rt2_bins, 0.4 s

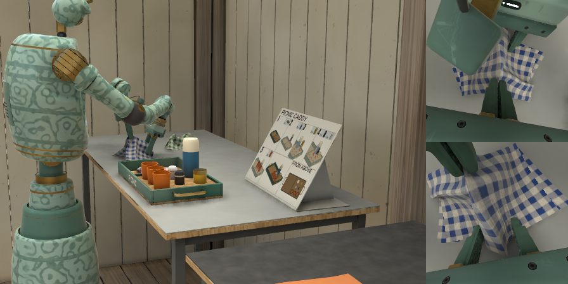R 411 27 33, -40 -1 -91, -2 100 0, 44. L 339 16 101, 20 0 -98, 1 -100 0, 2. Base. Camera -256 -2447 556, 36 91 -19, 93 -37 0

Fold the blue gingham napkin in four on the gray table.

0 128 128 128 130 128 128 177 128 128 128 128 128 128 253 128 128 128
